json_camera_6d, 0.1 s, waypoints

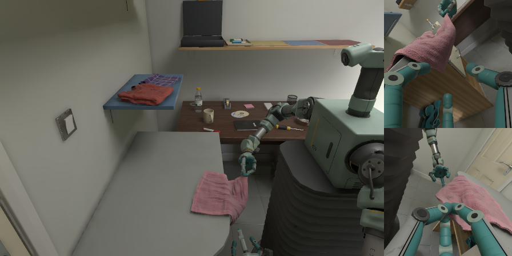R 278 239 1132, -25 54 -80, -97 -11 23, 0, tips 0 0 145, 2 9 149, -11 0 148. L 207 455 909, -4 -40 92, 98 17 12, 66, tips 0 41 147, 35 -20 147, -35 -21 147. Base. Camera 1543, -2 -88 -48
{"right": {"position": [0.278, 0.239, 1.132], "rotation": [-0.037, -0.832, -0.554, -0.967, -0.110, 0.231], "gripper": 0.000, "thumb": [0.000, 0.000, 0.145], "index": [0.002, 0.009, 0.149], "middle": [-0.011, 0.000, 0.148]}, "left": {"position": [0.207, 0.455, 0.909], "rotation": [0.198, -0.902, -0.384, 0.979, 0.165, 0.116], "gripper": 0.066, "thumb": [0.000, 0.041, 0.147], "index": [0.035, -0.020, 0.147], "middle": [-0.035, -0.021, 0.147]}, "base": [0.000, 0.000, 0.000]}

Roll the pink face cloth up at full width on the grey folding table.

{"right": {"position": [0.263, 0.246, 1.148], "rotation": [-0.032, -0.833, -0.552, -0.960, -0.127, 0.248], "gripper": 0.029, "thumb": [0.000, 0.017, 0.133], "index": [-0.024, -0.014, 0.125], "middle": [0.020, -0.011, 0.127]}, "left": {"position": [0.204, 0.459, 0.912], "rotation": [0.025, -0.914, -0.405, 0.999, 0.014, 0.030], "gripper": 0.066, "thumb": [0.000, 0.041, 0.147], "index": [0.036, -0.020, 0.147], "middle": [-0.036, -0.021, 0.147]}, "base": [0.000, 0.000, 0.000]}
